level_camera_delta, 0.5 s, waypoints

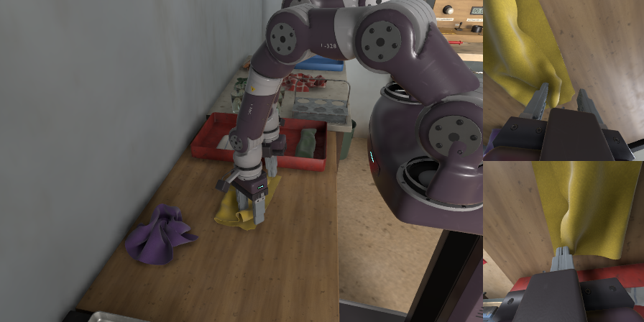R 88 612 874, 13 99 -3, -94 13 32, 1. L 16 607 680, 5 100 -4, 58 -6 -81, 58. Base. Camera 1419, -1 55 84, 100 2 0

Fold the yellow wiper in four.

R500500500500500500499 L500494500500500500500 B500500500
